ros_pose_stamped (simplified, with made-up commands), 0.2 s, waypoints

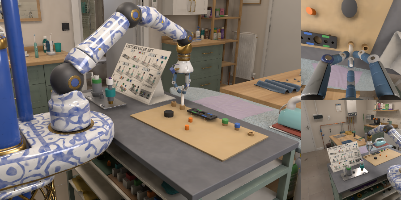R 637 62 104, 1 0 -100, 26 97 1, 11, tips 0 -13 147, 12 7 147, -12 7 147. Base. Camera -250 -947 503, 54 78 -32, 82 -57 0
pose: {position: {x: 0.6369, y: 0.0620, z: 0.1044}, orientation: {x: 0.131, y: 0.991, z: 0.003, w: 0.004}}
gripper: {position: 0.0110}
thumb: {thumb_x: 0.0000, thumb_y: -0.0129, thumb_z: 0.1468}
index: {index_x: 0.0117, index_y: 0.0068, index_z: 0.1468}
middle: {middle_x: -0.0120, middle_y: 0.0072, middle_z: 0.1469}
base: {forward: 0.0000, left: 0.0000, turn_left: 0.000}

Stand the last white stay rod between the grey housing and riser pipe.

pose: {position: {x: 0.6364, y: 0.0613, z: 0.1105}, orientation: {x: 0.134, y: 0.991, z: 0.004, w: 0.006}}
gripper: {position: 0.0000}
thumb: {thumb_x: 0.0000, thumb_y: -0.0017, thumb_z: 0.1402}
index: {index_x: -0.0028, index_y: -0.0018, index_z: 0.1373}
middle: {middle_x: 0.0031, middle_y: -0.0018, middle_z: 0.1373}
